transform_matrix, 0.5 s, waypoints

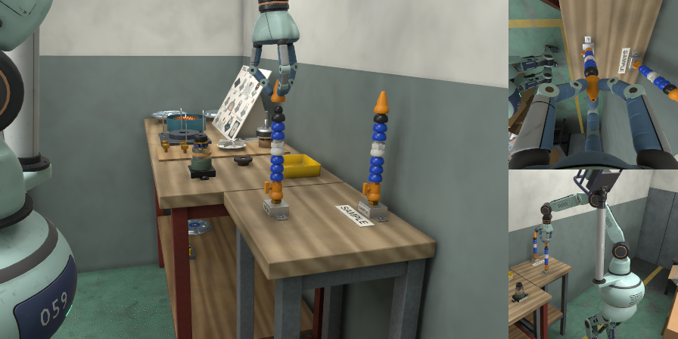R 351 397 1073, 9 -2 -100, 98 -18 9, 17, tips 0 -17 145, 14 8 146, -14 8 146. Base. Camera 383 -503 1162, -9 96 -28, 100 9 1
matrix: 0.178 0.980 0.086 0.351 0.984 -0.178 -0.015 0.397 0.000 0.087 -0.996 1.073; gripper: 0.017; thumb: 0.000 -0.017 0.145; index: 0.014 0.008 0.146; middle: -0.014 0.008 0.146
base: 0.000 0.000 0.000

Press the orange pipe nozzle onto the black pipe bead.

matrix: 0.178 0.982 0.059 0.353 0.984 -0.177 -0.033 0.397 -0.022 0.064 -0.998 1.065; gripper: 0.002; thumb: 0.000 -0.009 0.141; index: 0.003 0.001 0.140; middle: -0.002 0.001 0.139
